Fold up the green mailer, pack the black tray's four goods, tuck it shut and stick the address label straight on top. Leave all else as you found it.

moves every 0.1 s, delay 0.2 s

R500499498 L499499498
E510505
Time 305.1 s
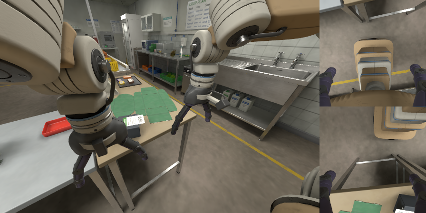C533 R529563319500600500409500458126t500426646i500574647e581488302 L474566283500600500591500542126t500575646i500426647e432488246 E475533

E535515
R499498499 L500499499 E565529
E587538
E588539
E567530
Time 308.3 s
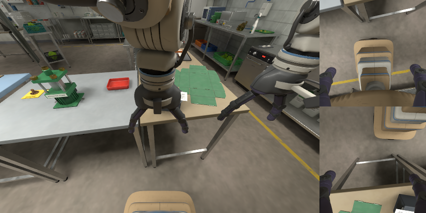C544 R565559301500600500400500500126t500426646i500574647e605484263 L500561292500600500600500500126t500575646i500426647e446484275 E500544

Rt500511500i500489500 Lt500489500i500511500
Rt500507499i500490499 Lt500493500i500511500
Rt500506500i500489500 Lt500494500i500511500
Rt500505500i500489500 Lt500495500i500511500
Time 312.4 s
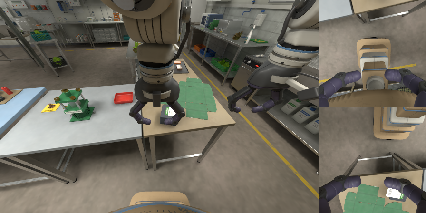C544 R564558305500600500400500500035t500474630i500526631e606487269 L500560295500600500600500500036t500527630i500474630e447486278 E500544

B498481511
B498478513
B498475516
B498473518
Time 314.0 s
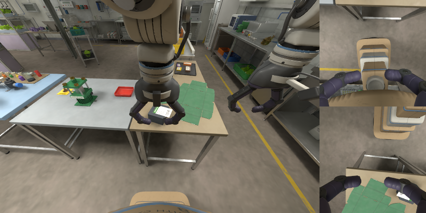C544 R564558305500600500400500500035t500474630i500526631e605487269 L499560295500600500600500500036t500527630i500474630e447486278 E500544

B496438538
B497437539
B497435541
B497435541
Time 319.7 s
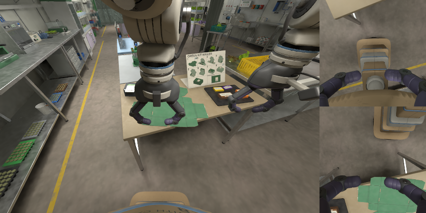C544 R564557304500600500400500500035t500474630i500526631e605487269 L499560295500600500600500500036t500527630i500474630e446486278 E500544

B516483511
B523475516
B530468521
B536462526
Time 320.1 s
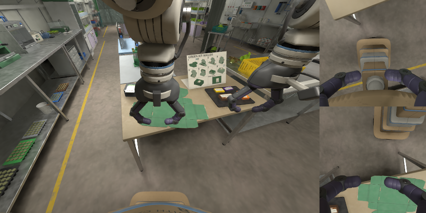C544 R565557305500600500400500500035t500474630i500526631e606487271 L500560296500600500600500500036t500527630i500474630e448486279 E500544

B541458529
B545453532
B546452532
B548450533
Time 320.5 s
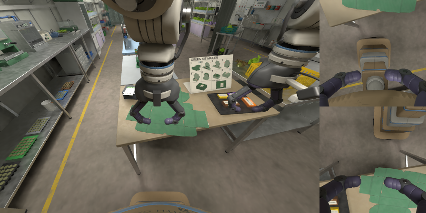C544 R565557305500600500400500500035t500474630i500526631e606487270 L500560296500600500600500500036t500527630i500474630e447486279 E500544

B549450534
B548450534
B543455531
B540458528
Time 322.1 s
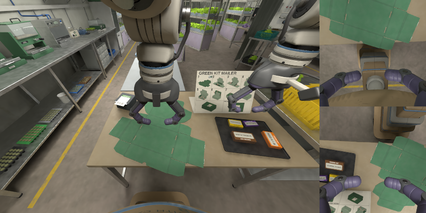C544 R564557304500600500400500500035t500474630i500526631e606487270 L499560295500600500600500500036t500527630i500474630e447486278 E500544

L485509524504499495500
L475519539506498493500
L465530550507496492500
L455542555509495491500e446535530
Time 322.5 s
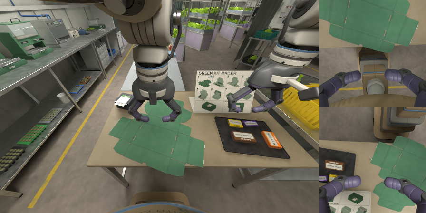C544 R564557305500600500400500500035t500474630i500526631e605487270 L497562301503600502600497501036t500527630i500474630e442487281 E500544

L445553553510493491500e437545528
L437562543510491493500e434551520
L432569529509489495500e435553510
L430572515508489497500e438555501
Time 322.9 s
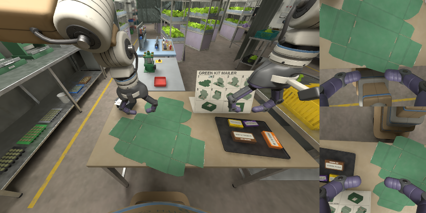C544 R564558304500600500400500500035t500474630i500526631e605487269 L480579322514598514599485507036t500527630i500474630e421500291 E500544

L434566501507489499500e445550492
L442556491506490501500e455543487
L455543486504492501500
L471527487502494501500
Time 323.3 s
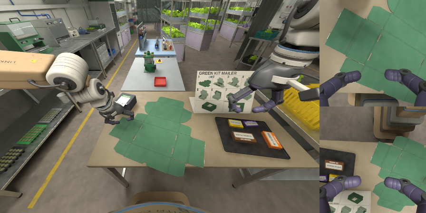C544 R565557304500600500400500500035t500474630i500526631e606487269 L454607330515595526596479520036t500527630i500474630e397521292 E500544

L484514491
L495504497501499501500
hold
hold
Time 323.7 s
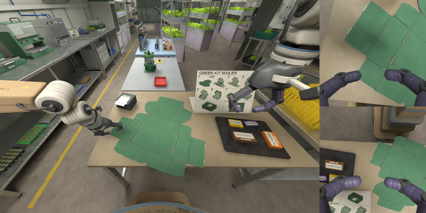C544 R565557304500600500400500500035t500474630i500526631e606487269 L440620326512595530594479527036t500527630i500474630e387530287 E500544

hold
hold
hold
L502498499
hold
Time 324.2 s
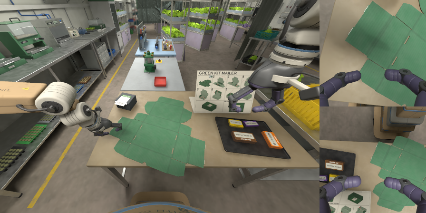C544 R565557304500600500400500500035t500474630i500526631e606487269 L440620326511594531594480527036t500527630i500474630e386530287 E500544

hold
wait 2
R499500500500497500500
R498503504501493500500
R497507508501487500500
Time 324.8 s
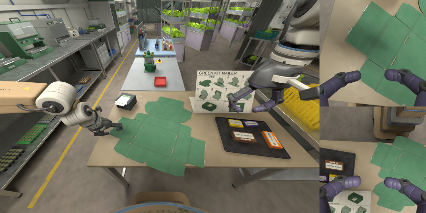C544 R565557304500600500400500500035t500474630i500526631e606487269 L440620326511594531594480527036t500527630i500474630e387530287 E500544

R496510512502482501500
R495513515503476501500
R494517519504471501500e497512517
R492520522504467500500e496515520
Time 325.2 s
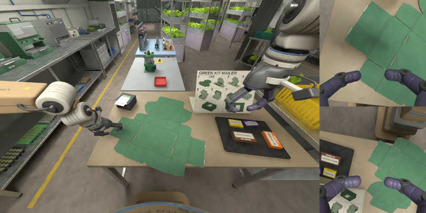C544 R563560308500600501401500483035t500474630i500526631e605488271 L440620326511594531594480527036t500527630i500474630e387530287 E500544

R491524524505463500500e495516521
R490528526506459500500e494518520
R490530526507457499500e494520520
R489532526508455498500e494523521
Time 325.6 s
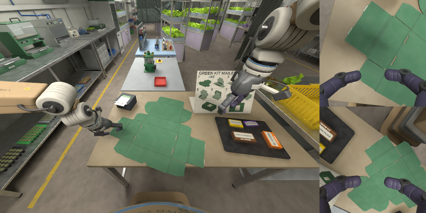C544 R560569317498600505419501441035t500474630i500526631e603494279 L440620326511594531594480527036t500527630i500474630e387530287 E500544

R488534527509453498500e493524521
R488536526509454497500e493526520
R489538524510453495500e493528519
R490538522510454494500e493529518
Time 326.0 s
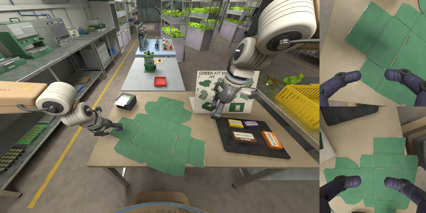C544 R555582329494599512469509405035t500474630i500526631e601502287 L440620326511594531594480527036t500527630i500474630e387530287 E500544

R491536520510457494500e495528515
R492536517510459493500e494528514
R493534515510462492500e493527512
R494532512509465492500e494526510
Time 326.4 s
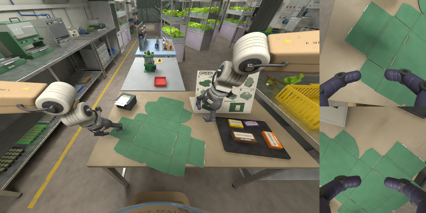C544 R551598338492598519533521408035t500474630i500526631e598513294 L440620326511594531594480527036t500527630i500474630e387530287 E500544

R495529510508468492500e495524508
R496525508508473493500e497521506
R496521506507478494500e496518505
R498517504505482495500e496515504
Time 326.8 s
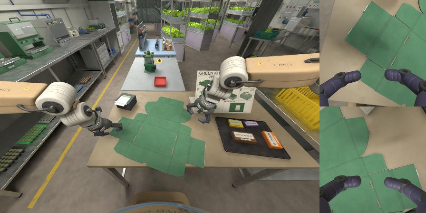C544 R548612344491596526575524438035t500474630i500526631e596523298 L440620326511594531594480527036t500527630i500474630e387530287 E500544

R499512502504486496500e497512503
R499507500503491497500e497507502
Re499505501
hold
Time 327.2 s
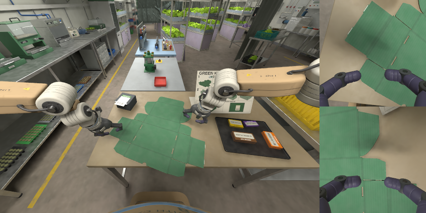C544 R547620347491595530590521462035t500474630i500526631e595529299 L440620326511594531594480527036t500527630i500474630e387530287 E500544

hold
hold
hold
hold
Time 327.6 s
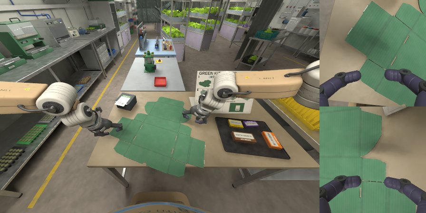C544 R547621347491594532592520466035t500474630i500526631e595530299 L440621326511594531594480527036t500527630i500474630e387530287 E500544

R501498499
R502498500
hold
R501499499
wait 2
R501513498 L501513499
R502528498 L502528500
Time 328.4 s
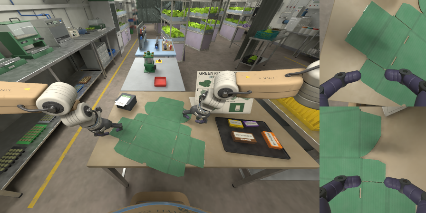C544 R547621347491594532592520466035t500474630i500526631e595530299 L440621326511594531594480527036t500527630i500474630e387530287 E500544

R503540498 L502540500
R503543499500501500500 L502543500
R502539498 L501540499
R502533498 L501533499
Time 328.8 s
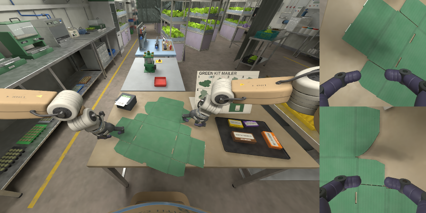C544 R548631347491595531592520465035t500474630i500526631e594537300 L441630326511595530594480527036t500527630i500474630e388537289 E500544

R502525497 L501525499501501500500
R502518498 L501518499
R501509499 L501510499
Li500500501
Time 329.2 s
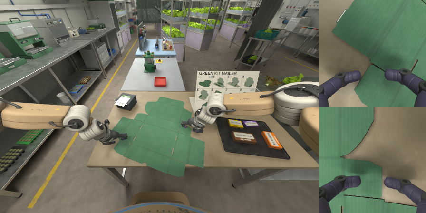C544 R548645347492595531591520465035t500474630i500526631e592547300 L441645326511595531594480527036t500527630i500474630e390547290 E500544

hold
L501501499
Ri500502502 L502501499i500499503
R496499500i500502503 L505499498
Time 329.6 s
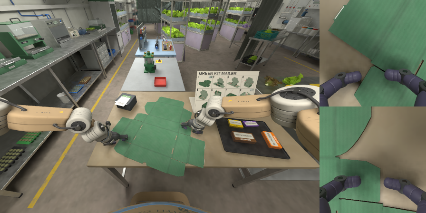C544 R549647347492595531592520465034t500474630i500525629e591548300 L441647327511595531595481526035t500527630i500475629e391549290 E500544

R494498501 L508497496i500498504
R495498504i500502503 L508498493500499499500
R499498507 L507499490
R501499512 L510499484500498499500
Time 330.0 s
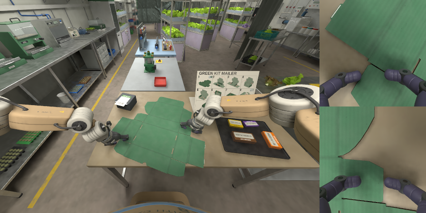C544 R547647348492595531592519465036t500474630i500526630e590548301 L443647326511594531595481526036t500527630i500474631e392548291 E500544

R503499518500501501500i500501502 L514499478500497499500
R503499522 L518500473500496499500
R502499525 L520500472500495500500
R500499523501501500500 L520500473499495500500i500499501e522505511
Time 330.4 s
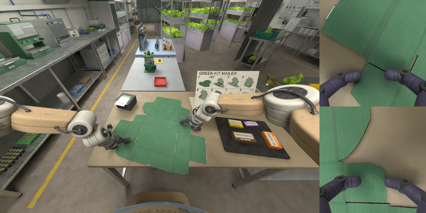C544 R548647354492595531591520464036t500474630i500526631e588548301 L447647320510594531594480529036t500527630i500474631e393549292 E500544

R499499521i500501501 L519500476499496500500e523504511
R499500514 L515500481500497499500
R500498509 L511499487
R504490502 L505498492500499500500i500499501
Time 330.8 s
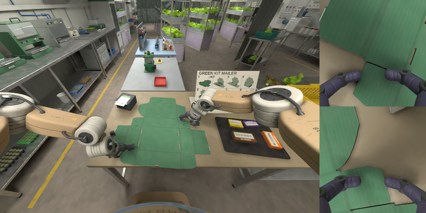C544 R548647363492595531591520463036t500474630i500526631e581550302 L454646311508595531592480535036t500527630i500474631e401551295 E500544

R509482495 L502497496i500499500
R509482478i500500499 L499495498
R504489461i500499499 L498494499
R500494451 L497493499i500501499
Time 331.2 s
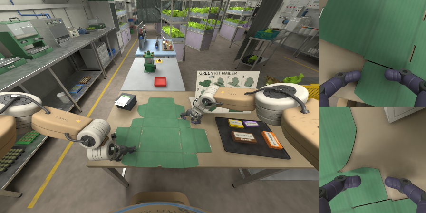C544 R550642363492594532591520463037t500474630i500527632e582548302 L456646308508595532591480536036t500527630i500474632e404552296 E500544

R498497448e522493494 L497493499
R498498446 L497493499
R498498447 L497493499
R498498445 L497493499
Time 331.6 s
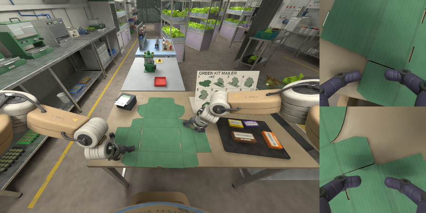C544 R550641344492594532591520463036t500474630i500526631e594544300 L454644308508594532591480536036t500527630i500474631e403550296 E500544

R498499446 L497493499
R498499451 L499494499
R499499455 L500494499
R499498462e495501502 L502495499
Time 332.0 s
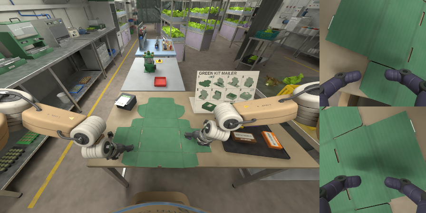C544 R549640322492594532591521463036t500474630i500526631e600543297 L453642308508594532591480536036t500527630i500474631e401548296 E500544

R499499469e492500503 L503495499
R499499482
R500499493
hold
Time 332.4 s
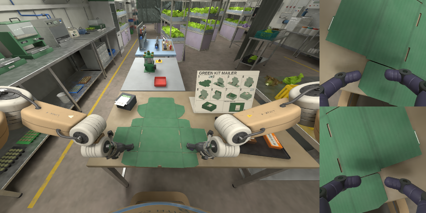C544 R549640308492594532591520463036t500474630i500526631e599544298 L454640308508594532591480536036t500527630i500474631e402547297 E500544

hold
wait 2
R499499499
hold
R499499499
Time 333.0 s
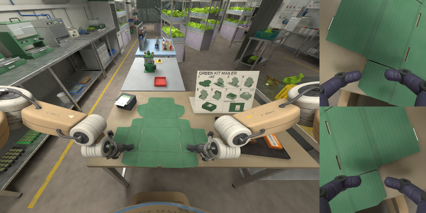C544 R549640308492594532591520463036t500474630i500526631e598544298 L454640308508594532591480536036t500527630i500474631e402547297 E500544

hold
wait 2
R500507498500501500500 L500507500
R500514497 L500515500500501500500
R499516496500501500500 L499517500
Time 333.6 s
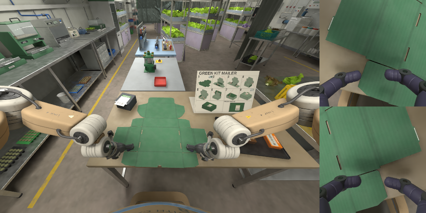C544 R549640308492594532591520463036t500474630i500526631e598544298 L454640308508594532591480536036t500527630i500474631e402547297 E500544

R500512497 L499512500
R500507497 L500506499
R500501498 L501501499
R494500499 L507499499
